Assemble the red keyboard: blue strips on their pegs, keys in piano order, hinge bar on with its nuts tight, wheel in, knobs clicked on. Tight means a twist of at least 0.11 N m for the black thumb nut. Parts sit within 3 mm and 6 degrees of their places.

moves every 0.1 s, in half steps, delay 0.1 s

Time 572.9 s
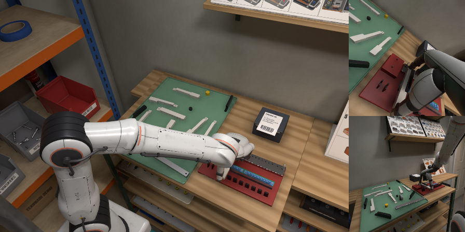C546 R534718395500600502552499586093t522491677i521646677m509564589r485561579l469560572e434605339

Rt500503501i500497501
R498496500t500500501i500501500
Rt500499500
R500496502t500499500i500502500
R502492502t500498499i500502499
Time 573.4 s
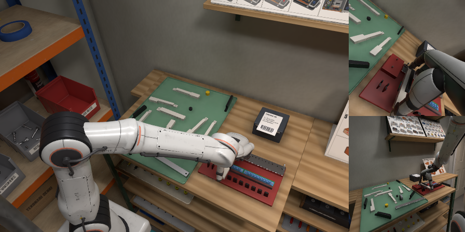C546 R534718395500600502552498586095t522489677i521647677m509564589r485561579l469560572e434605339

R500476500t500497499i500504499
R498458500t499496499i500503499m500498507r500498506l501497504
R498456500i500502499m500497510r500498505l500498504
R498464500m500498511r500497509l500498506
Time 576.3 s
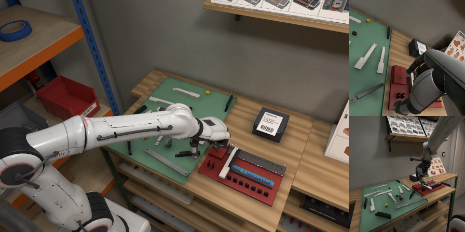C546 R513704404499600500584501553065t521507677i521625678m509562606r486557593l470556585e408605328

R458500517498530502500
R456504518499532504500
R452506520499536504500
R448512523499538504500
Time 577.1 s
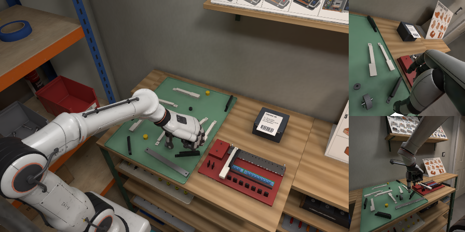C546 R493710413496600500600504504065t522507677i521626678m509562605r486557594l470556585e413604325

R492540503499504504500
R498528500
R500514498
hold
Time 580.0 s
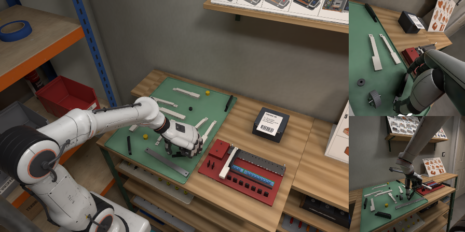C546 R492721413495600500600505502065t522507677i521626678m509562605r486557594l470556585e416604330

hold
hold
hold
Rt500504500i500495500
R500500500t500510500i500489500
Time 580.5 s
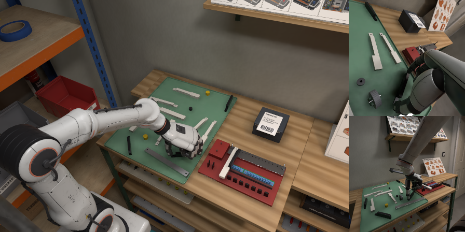C546 R492722413495600500600505502065t522507677i521626678m509562605r486557594l470556585e416604331

Rt500512500i500488500
Rt500502500i500497500
Rt500504500i500495500m500500497r500500497l500500498
Rt500508500i501491500m500499495r500500496l500500496
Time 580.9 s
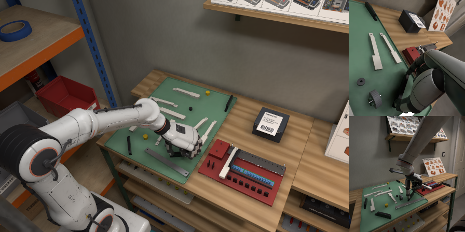C546 R492722413495600500600505502055t522513677i521618678m509562605r486557594l470556584e416604331

Rt500509500r500500496l501500496
Rt501511499i501490499m500500495r500500496l501501496
Rm500500495r500500496l501501496
Rr500501496
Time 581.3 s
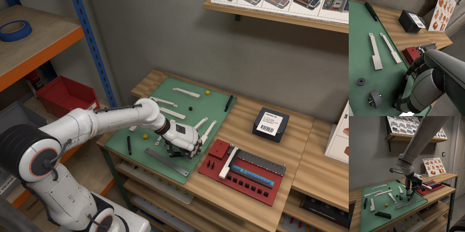C546 R492722413495600500600505502053t522515677i522617678m509562598r486557588l470557579e416604331

Rt500510500i500490500m500500496r500501496l500501497
R500492498m500500496r500501496l500501497
R500470498
R506448497500506500500m500501496r500501496l500501497
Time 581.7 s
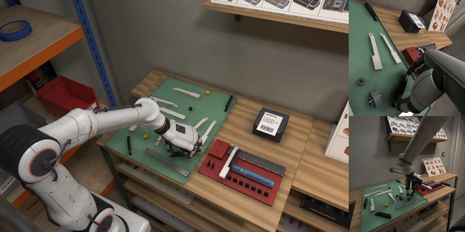C546 R492720413495600500600505502053t522515677i521617678m509561593r486558583l470558575e415604329

R517434494500520502500
R531436488500534502500
R541454487500548500500m500502498r499502499l500501499
R545472486498558500500
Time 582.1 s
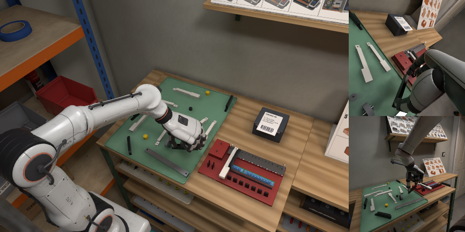C546 R498707411495600502597506478054t521515677i521617678m509563590r486559580l469559573e416604330

R546484484498560502500
R548490484498560502500r500502499
R548494484498560500500
R548494484498560500500
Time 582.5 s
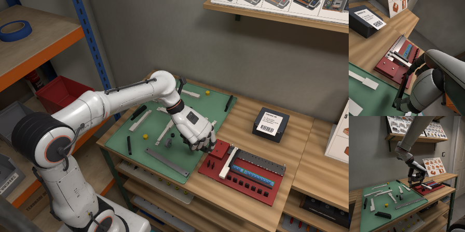C546 R510704407496600505573507432055t521515677i521617678m509564589r486561580l469560573e424604342

R548496484498558500500
R550500484498558500500
R550502482498560500500
R548502482498560500500
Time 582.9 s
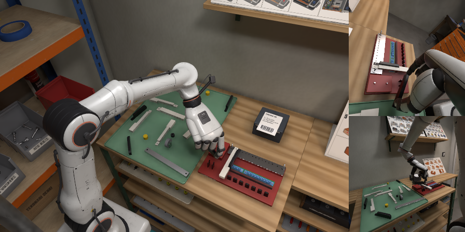C546 R520703404498600506541507409055t522515677i521617678m509564589r486561580l469560573e436607354

R546502484498558500500
R548502484498558502500
R548502484500558502500
R548504482500558500500
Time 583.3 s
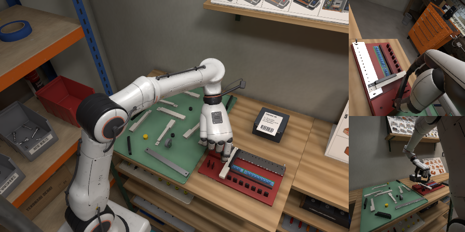C546 R530704401500600506497506400055t522515677i521617678m509564589r486561580l469560573e451614363

R546506482500558500500
R550510482500556500500
R554516481500554500500
R548524482500544500500
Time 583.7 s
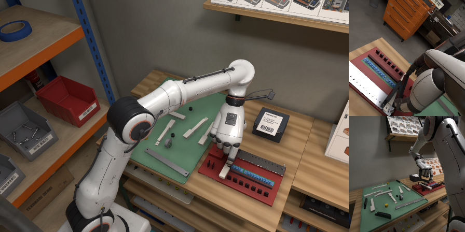C546 R541706397502600505455506411055t522515677i521617678m509564589r486561580l469560573e466624368

R533530488500524500500
R513528494
R502514498502500498500
hold
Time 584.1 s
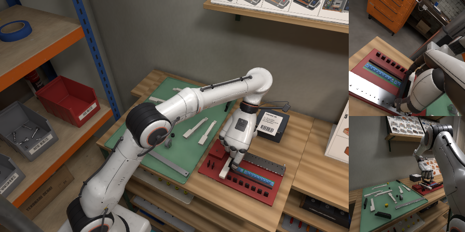C546 R546712395503600505445506416055t522515677i521617678m509564589r486561580l469560573e472629368

hold
hold
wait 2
R500500498498498498500
R502502500496496499500
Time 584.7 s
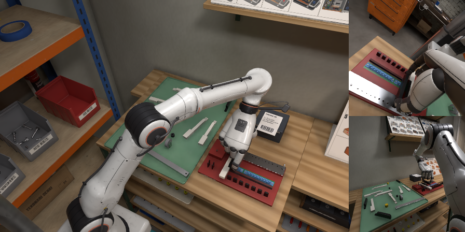C546 R546711395503600505446506416055t522515677i521617678m509564589r486561580l469560573e471629368

R500506500
R498510500
R498510498500500498500
R498508498
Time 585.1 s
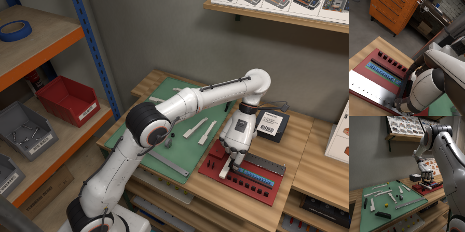C546 R547714396504600503447505415055t522515677i521617678m509564589r486561580l469560573e472629369

R498504498
R498504498
R498506498
R500508498
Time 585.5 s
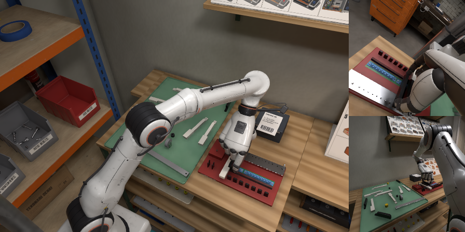C546 R547715395504600503447505415055t521515677i521617678m509564589r486561580l469560573e472629369

R500506498
hold
hold
hold
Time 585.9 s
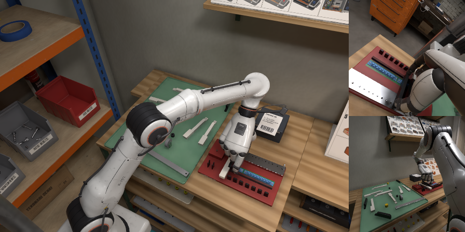C546 R547716395504600503447505415055t521514677i521617678m509564589r486561580l469560573e472630369

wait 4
R498496498
hold
hold
hold
Rt500505500i501495500
R498496498t500499500i500499500
Ri500501500
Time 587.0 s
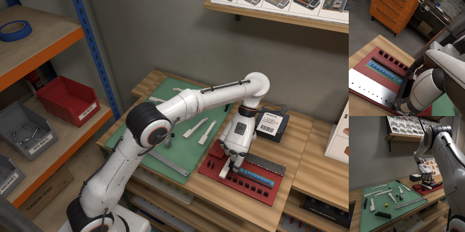C546 R547716395504600503447505415055t521514677i521617678m509564589r486561580l469560573e472630369

R498496498t500499500i500502500
R498496498t500498500i500503500
R498492498t500497500i500504500m500500501r500500501l500500501
R498476498t500494500i500507500m500498507r500497504l501497504
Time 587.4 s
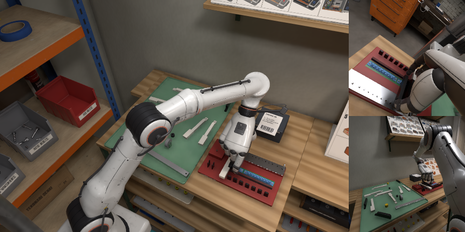C546 R547716395504600503447505415059t521512677i521619678m509564589r486561580l469560573e472629369

R498458500t500496500m500497510r500496506l500498504
R498454500m500498511r500498508l501497507
R498462498m500500508r500499505l501499504
R498478498m500501506r500500503
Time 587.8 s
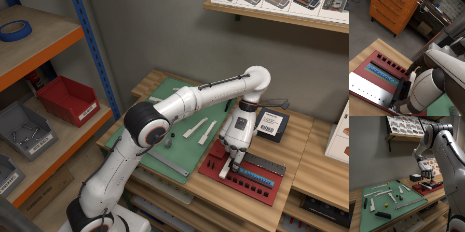C546 R547707395504600503447505415065t521507677i521626678m509561600r486558587l469556579e471628368

Rr500500503l501500502
Rm500500502r500500503l500500502
Rr500500503l500500502
R496496501m500500501r500500503l500500503
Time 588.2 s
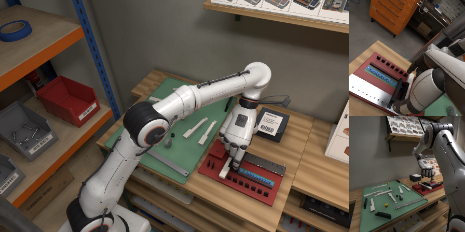C546 R547706395504600503447505415065t521507677i521626678m509562605r486558591l469556582e471628368

R483490510
R469482522
R445484541500500502500
R426492556501502504500l501499501
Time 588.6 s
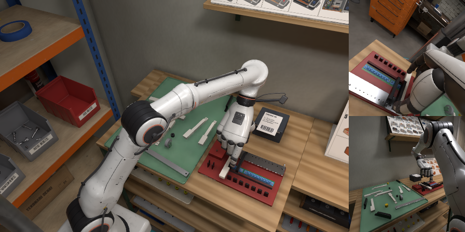C546 R540703401504600503447505415066t521507677i521626678m509562605r486558593l469556584e467626370

R419496563501502506500
R417498563501502508500
R417498563503504508500
R417498563503504510500
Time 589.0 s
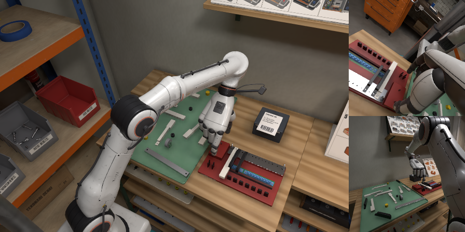C546 R524703413500600503446503416066t521507677i521626678m509562605r486558593l470555585e460624373

R417498563503504510500
R419500563503504510500
R417500565503502510500
R417498565503502508500
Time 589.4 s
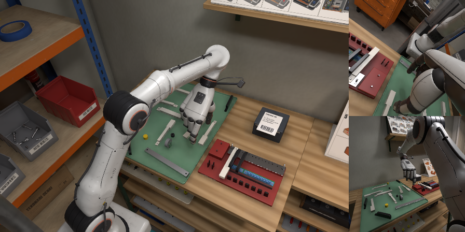C546 R506703428495600505443501418066t521507677i521626678m509562605r486558593l470555585e456624378

R419498563505504507500
R419498563505504509500
R419498563503502510500
R417498565503502510500
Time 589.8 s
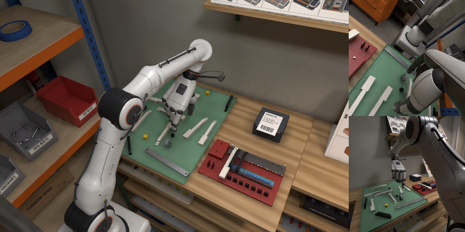C546 R487703442490599507441499419066t521507677i521626678m509562605r486558593l470555585e451625384

R419498565505504509500
R421500562505504507500
R421498562505504507500
R419498563505504509500
